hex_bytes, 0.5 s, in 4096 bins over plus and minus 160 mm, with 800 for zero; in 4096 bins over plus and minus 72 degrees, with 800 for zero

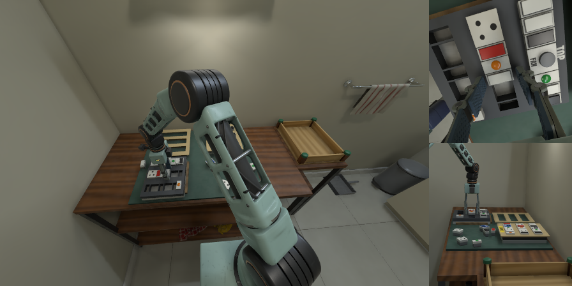R -247 630 432, 0 100 0, -8 0 100, 57. Base. Camera 709, 0 70 71, 100 0 0

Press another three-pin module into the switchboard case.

5237386B17FD7FF9FC96D800800800
